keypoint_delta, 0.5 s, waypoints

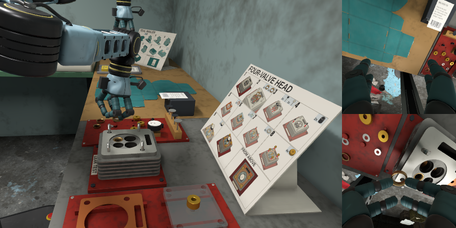R -152 298 642, -17 98 -13, 64 1 -77, 19, tips 19 -17 109, 19 18 110, -19 11 106, -19 -10 106. L -197 123 1111, 0 100 0, 48 0 -88, 112, tips 19 66 131, 19 -66 131, -19 -66 131, -19 66 131. Base. Camera 1213, 3 38 92, 100 -7 0

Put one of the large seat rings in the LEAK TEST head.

R543525454522500464517500505t500506497i500491495m500499500r500501500 L500500500 B500500500
